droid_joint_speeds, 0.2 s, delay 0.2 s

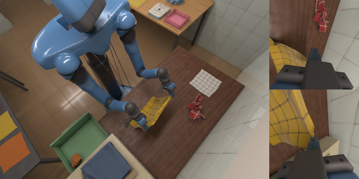R joints -15 18 124 -9 -107 -80, 568 -120 242, 58 0 -82, 82 0 58, 2. L joints -3 13 131 -1 -109 91, 543 200 242, 57 0 -82, 82 -1 57, 2. Torso joints 651. Base. Camera 686 -232 1232, -35 24 -90, 70 71 -8

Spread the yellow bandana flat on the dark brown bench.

[0.01, -0.01, 0.01, 0.00, 0.00, 0.00, 1.00, 0.01, -0.01, 0.00, 0.01, 0.01, -0.01, 1.00, 0.091, 0.000, 0.000, 0.00]
